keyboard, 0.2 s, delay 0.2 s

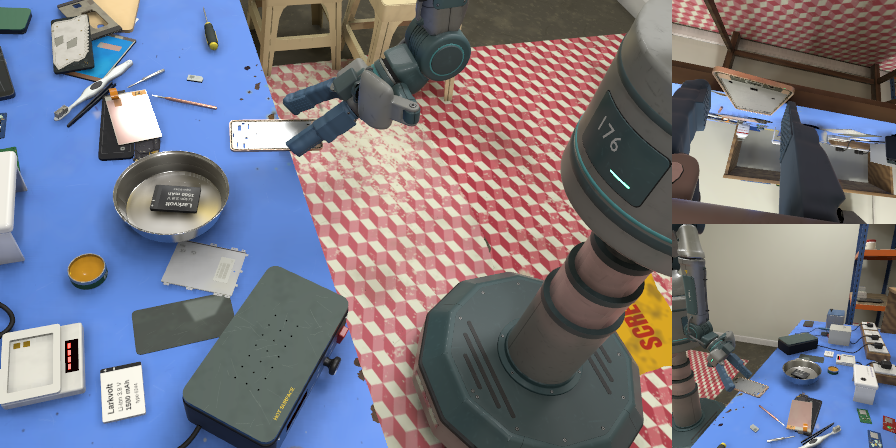R 3 625 661, -75 62 -22, 22 -8 -97, 80. Camera 643, 8 77 63, 100 -10 0

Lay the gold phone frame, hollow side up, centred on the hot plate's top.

> f1 w2 x19
